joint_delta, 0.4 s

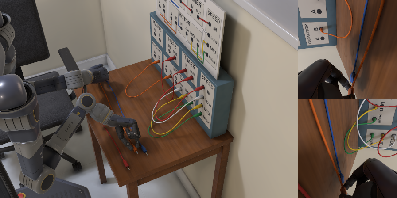R joints -71 2 36 106 -58 -89 5, 419 -202 31, 3 -77 -64, 100 3 0, 1, tips 15 36 124, 16 58 126, 6 44 66, -10 40 59, -21 39 53. L joints -25 -2 -4 110 -54 -82 1, 424 229 31, 6 76 -64, -100 8 0, 0, tips 15 -36 124, 16 -59 126, 6 -44 66, -10 -40 58, -21 -40 53. Torso joints 527. Base. Camera 137 -1064 1120, 27 67 -69, 91 -41 -3

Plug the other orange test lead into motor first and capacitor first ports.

R494464485583552527417499t501507498i502492497m500500498r499502499l500501499 L502469505582553545397500t501493498i500508498m500499498r499498500l500499499 B500500500
